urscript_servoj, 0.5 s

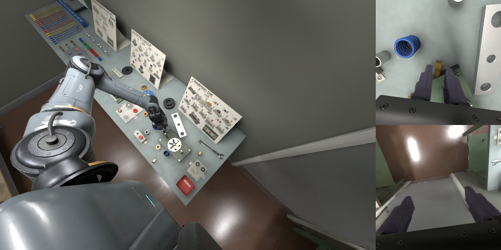R joints 4 137 -4 108 -73 44 112, 355 -504 611, 0 0 -100, 0 100 0, 94. L joints 59 66 -115 102 -39 -22 -10, 292 389 74, 0 0 -100, 79 -62 0, 24. Torso joints 683. Base. Head 45 69. Camera 200 39 930, 26 26 -93, 71 -71 0
servoj([0.0706, 2.3832, -0.0665, 1.8910, -1.2822, 0.7683, 1.9503]) # right
rq_move(0) # right
servoj([1.0361, 1.1540, -2.0025, 1.7827, -0.6830, -0.3784, -0.1677]) # left
rq_move(190) # left
set_torso([0.683])
set_base([0.000, 0.000, 0.0000])
set_head([0.7839, 1.2004])

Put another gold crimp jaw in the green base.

servoj([0.0709, 2.3810, -0.0674, 1.8930, -1.2811, 0.7659, 1.9519]) # right
servoj([1.0036, 1.0898, -2.0381, 1.6948, -0.6115, -0.3581, -0.1767]) # left
set_torso([0.684])
set_base([0.000, 0.000, 0.0002])
set_head([0.7814, 1.2001])
